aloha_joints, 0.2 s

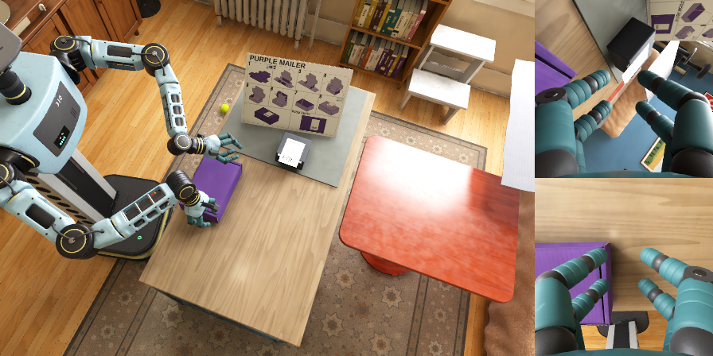R joints 77 32 -78 80 -113 86 -30, 575 -164 939, 24 -5 -97, -21 -98 0, 31, tips 18 -24 131, 19 24 131, -19 24 131, -19 -24 131. L joints 83 18 -106 85 -154 83 133, 623 113 939, 79 35 -51, 24 58 78, 26, tips 19 21 131, 19 -21 131, -19 -21 131, -19 21 131. Torso joints 692. Base. Camera 787 -531 2094, -2 43 -90, 99 15 5
[1.456, 0.310, -1.856, 1.485, -2.692, 1.449, 2.318, 0.23, 0.019, 0.021, 0.131, 0.019, -0.021, 0.131, -0.019, -0.021, 0.131, -0.019, 0.021, 0.131, 1.351, 0.553, -1.367, 1.404, -1.974, 1.509, -0.528, 0.28, 0.018, -0.024, 0.131, 0.019, 0.024, 0.131, -0.019, 0.024, 0.131, -0.019, -0.024, 0.131, 0.692, 0.000, 0.000, 0.000]

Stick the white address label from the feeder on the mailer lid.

[1.447, 0.176, -1.974, 1.382, -2.789, 1.516, 2.495, 0.23, 0.019, 0.021, 0.131, 0.019, -0.021, 0.131, -0.019, -0.021, 0.131, -0.019, 0.021, 0.131, 1.352, 0.553, -1.367, 1.405, -1.973, 1.511, -0.526, 0.29, 0.018, -0.024, 0.132, 0.019, 0.024, 0.131, -0.019, 0.024, 0.131, -0.019, -0.024, 0.132, 0.692, 0.000, 0.000, 0.000]
